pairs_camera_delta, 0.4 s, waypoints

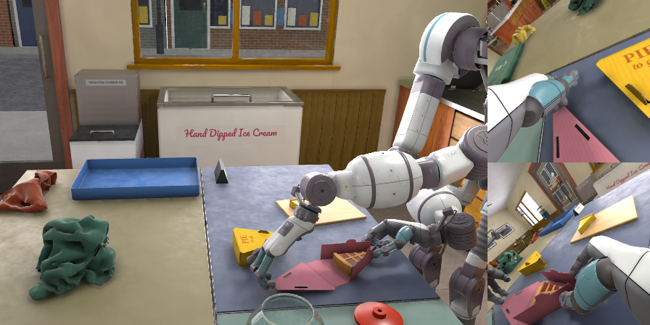R 374 250 1293, -83 48 -29, -47 -31 83, 14, tips 21 38 154, 22 91 155, 9 54 91. L 107 300 1171, 13 93 34, 86 -28 43, 0, tips 83 -118 99, 33 -100 130, 7 -107 139. Base. Camera 722, 3 -93 -36

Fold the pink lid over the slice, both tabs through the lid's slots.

R: position x=-1 y=+1 z=+0 grip=-1 thumb thumb_x=+1 thumb_y=+1 thumb_z=+0 index index_x=+0 index_y=-1 index_z=+0 middle middle_x=+0 middle_y=+0 middle_z=-1 | L: position x=+18 y=-47 z=-8 rotation rx=+0.3 ry=-0.1 rz=-0.2 index index_x=+0 index_y=+0 index_z=+0 middle middle_x=+0 middle_y=+6 middle_z=-2 | base forward=+0 left=+0 turn_left=+0.0
